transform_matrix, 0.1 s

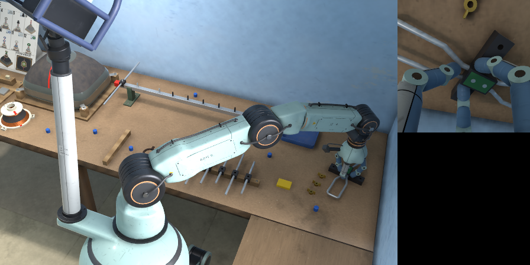R 419 -545 756, 1 0 -100, 98 -21 1, 25, tips 0 -13 146, 21 12 147, -21 12 147. Base. Camera -751 -471 1915, 68 28 -68, 38 -92 0
matrix: 0.212 0.977 0.012 0.419 0.977 -0.212 0.000 -0.545 0.003 0.012 -1.000 0.756; gripper: 0.025; thumb: 0.000 -0.013 0.146; index: 0.021 0.012 0.147; middle: -0.021 0.012 0.147
base: 0.000 0.000 0.000

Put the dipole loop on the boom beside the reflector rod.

matrix: 0.212 0.977 0.012 0.419 0.977 -0.212 0.001 -0.545 0.003 0.012 -1.000 0.756; gripper: 0.022; thumb: 0.000 -0.009 0.147; index: 0.020 0.012 0.147; middle: -0.020 0.012 0.147
